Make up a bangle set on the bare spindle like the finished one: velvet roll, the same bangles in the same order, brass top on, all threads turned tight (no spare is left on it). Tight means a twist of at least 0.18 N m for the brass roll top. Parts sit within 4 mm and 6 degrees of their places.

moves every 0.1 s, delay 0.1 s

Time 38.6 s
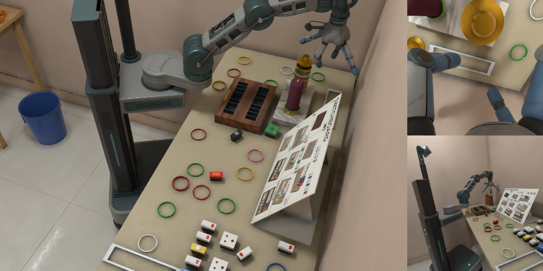C548 R620732558499600500576500565065t500458658i624500638m500542658r376500638e550680555

R516532544500495499500
R512534544500495500500e510515529
R508536543500495500500e506510531
R505539540500495499500e503507526
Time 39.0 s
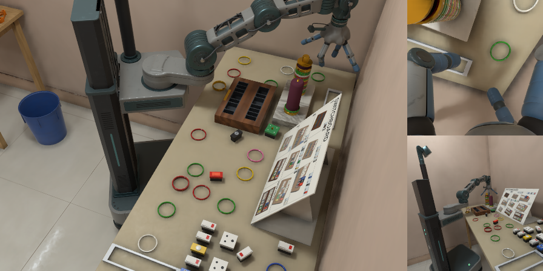C548 R627745577499600500571501570065t500458658i624500638m500542658r376500638e557689567

R502543534500495499500
R500539524
R499533515
R499521507501499499500
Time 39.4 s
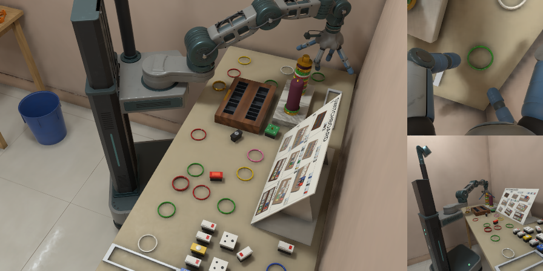C548 R629762591499600500567501574065t500458658i624500638m500542658r376500638e559694576

hold
R500501499
R500499500500500500500
R500500500
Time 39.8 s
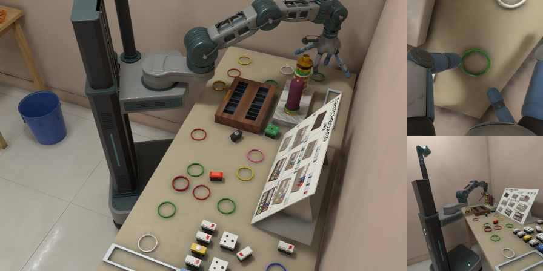C548 R629768593500600500566500575065t500458658i624500638m500542658r376500638e559694576

hold
R500505500500499500500t500502499m500496499
R499515500500498500500t500503499i498500502m500495499r502500502
R499522499500497500500t500502500i499500500m500497500r500500499
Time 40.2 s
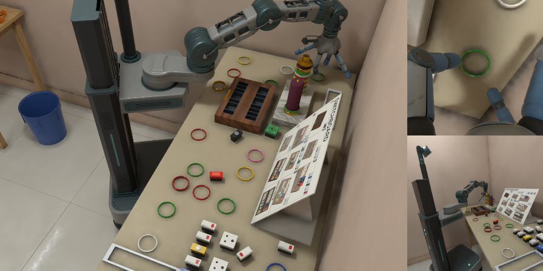C548 R629769593500600500566500575064t500459657i624500638m500541657r376500638e559695576

R499523499500497500500t500502500i498500502m500497500r502500502
R499519499t500499501i501500499m500502501r499500499
R499514500
R500510500t500504500m500497500
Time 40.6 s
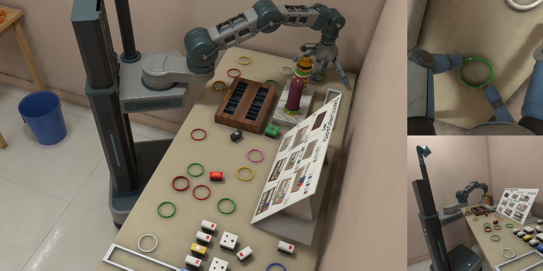C548 R628778593500600500563500578058t500461657i623500640m500538657r377500639e560697576

R500506501t500505500
R500506501t500505500
Rt500502499i499500500m500496499r501500500
Ri497500502r503500502
